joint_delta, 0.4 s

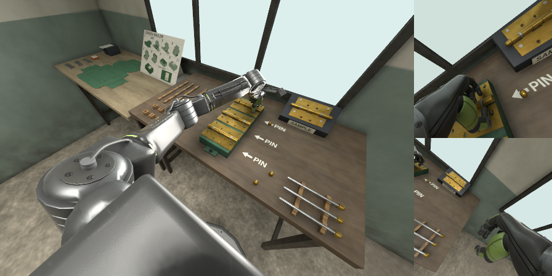R joints 116 75 -75 120 90 -95 45, 396 -316 1118, 0 0 -100, 100 0 0, 22, tips 15 28 124, 23 65 125, 6 65 125, -10 40 66, -21 39 59. L joints 68 24 -56 62 40 -69 37, 691 190 867, 2 -3 -100, -100 -8 -1, 16, tips 16 -25 106, 17 -68 108, 7 -44 68, -10 -42 59, -22 -41 53. Torso joints 354. Base. Head 37 50. Camera 84 45 1319, 51 39 -77, 60 -80 0

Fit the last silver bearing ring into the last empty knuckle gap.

R500500500501500499501499t500500500i500500500r500500500l501500500 L513531517549517456495499t501499500i500499500m500500505r500501505l501501505 B500500500
